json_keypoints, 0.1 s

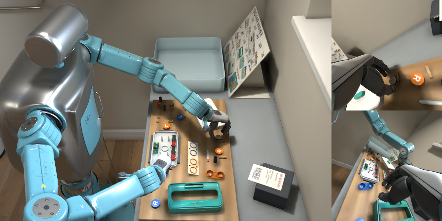R 420 -203 129, 0 24 -97, 43 88 22, 19, tips 15 29 124, 24 64 125, 7 64 125. L 631 54 58, 0 0 -100, -87 -50 0, 36, tips 15 -22 124, 23 -72 125, 6 -73 125. Base. Camera 513 -891 1067, -7 73 -68, 100 5 -5
{"right": {"points": [420.0, -232.3, 245.8, 411.2, -220.2, 125.2, 428.1, -185.7, 133.8], "thumb": [15.4, 29.4, 124.2], "index": [23.8, 63.7, 125.1], "middle": [6.6, 63.8, 125.2]}, "left": {"points": [631.3, 53.4, 177.9, 606.9, 39.7, 57.9, 655.3, 67.3, 57.9], "thumb": [14.8, -21.6, 124.2], "index": [23.4, -71.9, 125.4], "middle": [5.9, -72.8, 125.3]}, "base": [0.0, 0.0, 0.000]}

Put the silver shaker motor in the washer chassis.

{"right": {"points": [420.0, -232.3, 245.9, 411.1, -220.1, 125.2, 428.1, -185.7, 133.8], "thumb": [15.5, 29.4, 124.2], "index": [23.8, 63.0, 125.1], "middle": [6.5, 63.3, 125.2]}, "left": {"points": [630.3, 54.0, 163.9, 606.0, 40.2, 43.9, 654.6, 67.9, 43.9], "thumb": [14.9, -21.4, 124.2]}, "base": [-0.1, -0.1, 0.000]}
